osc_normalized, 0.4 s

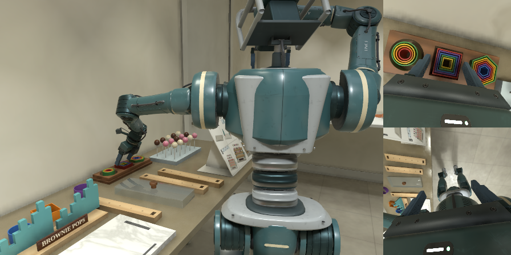R 289 2 501, 0 0 -100, 0 -100 0, 110. L 455 686 60, 17 50 -85, 95 -31 0, 78. Base. Camera -854 98 527, 96 17 -21, 17 -98 -2

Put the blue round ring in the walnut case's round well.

[0.000, 0.000, 0.000, 0.000, 0.000, 0.000, -1.00, -0.467, 0.062, 0.132, 0.002, -0.001, 0.390, -0.44, 0.000, 0.000, 0.000]
